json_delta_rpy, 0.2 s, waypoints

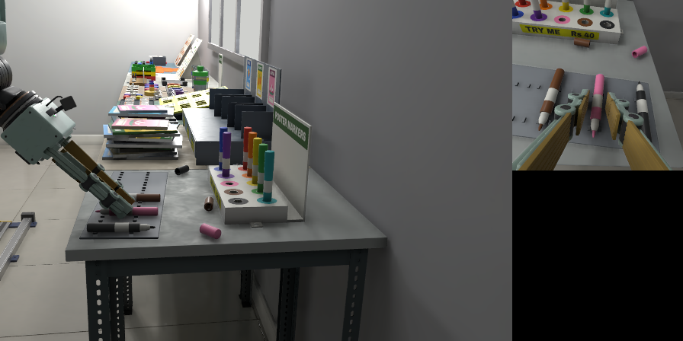R 745 -366 34, 71 -5 -71, -6 -100 0, 32. Base. Camera 823 -1379 388, 18 94 -27, 98 -18 4

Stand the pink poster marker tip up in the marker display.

{"arm": {"position": {"x": 0.1, "y": 0.0, "z": -0.1}, "grip": 0.00}, "base": {"forward": 0.0, "left": -0.1, "turn_left": 0.0}}
